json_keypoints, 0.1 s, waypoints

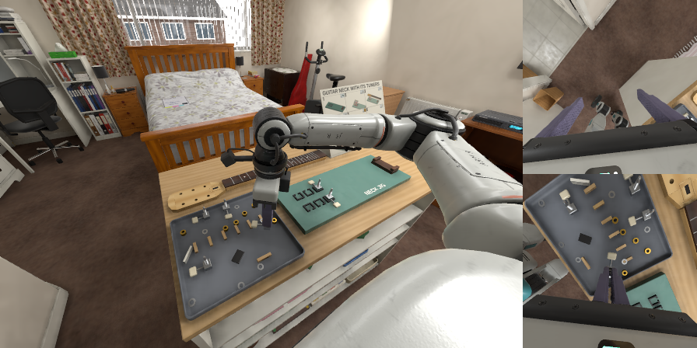R 388 -224 71, 0 0 -100, 74 -67 0, 6. L 440 322 202, -1 0 -100, 74 -68 0, 128. Base. Camera 143 -46 467, 66 -42 -62, -54 -84 0
{"right": {"points": [388.3, -224.0, 190.9, 378.8, -214.9, 70.9, 398.1, -232.5, 70.9]}, "left": {"points": [440.1, 321.9, 321.6, 494.1, 271.8, 201.3, 385.0, 371.8, 201.8]}, "base": [0.0, 0.0, 0.000]}

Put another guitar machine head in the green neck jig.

{"right": {"points": [390.6, -232.1, 206.7, 382.9, -225.1, 86.8, 397.9, -238.5, 86.7]}, "left": {"points": [439.1, 321.8, 321.6, 493.4, 271.5, 201.7, 384.9, 372.1, 201.6]}, "base": [-0.3, 0.2, 0.000]}
